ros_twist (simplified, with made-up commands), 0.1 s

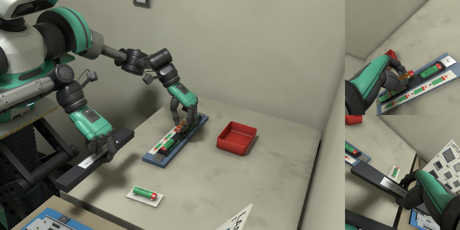R 444 -93 112, -1 0 -100, 100 1 -1, 30, tips 15 22 124, 23 67 126, 6 67 125, -10 43 55, -22 42 51. L 530 221 76, -1 0 -100, -100 -1 1, 11, tips 15 -32 124, 22 -59 126, 7 -59 125, -10 -43 56, -22 -41 51. Base. Camera 927 -680 651, -38 79 -48, 88 46 6

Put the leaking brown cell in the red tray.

right_twist: {linear: {x: 0.000, y: 0.000, z: 0.000}, angular: {x: 0.00, y: 0.00, z: 0.00}}
right_gripper: {position: 0.015}
right_thumb: {thumb_x: 0.000, thumb_y: 0.000, thumb_z: 0.000}
right_index: {index_x: 0.000, index_y: 0.000, index_z: 0.000}
right_middle: {middle_x: 0.000, middle_y: 0.000, middle_z: 0.000}
right_ring: {ring_x: 0.000, ring_y: 0.000, ring_z: 0.000}
right_little: {little_x: 0.000, little_y: 0.000, little_z: 0.000}
left_twist: {linear: {x: 0.177, y: 0.128, z: 0.014}, angular: {x: 0.00, y: 0.00, z: -0.20}}
left_gripper: {position: 0.001}
left_thumb: {thumb_x: -0.007, thumb_y: 0.017, thumb_z: 0.011}
left_index: {index_x: -0.002, index_y: -0.020, index_z: 0.010}
left_middle: {middle_x: 0.000, middle_y: 0.000, middle_z: 0.000}
left_ring: {ring_x: 0.000, ring_y: 0.000, ring_z: 0.000}
left_little: {little_x: 0.000, little_y: 0.000, little_z: 0.000}
cmd_vel: {linear: {x: 0.000, y: 0.000}, angular: {z: 0.00}}
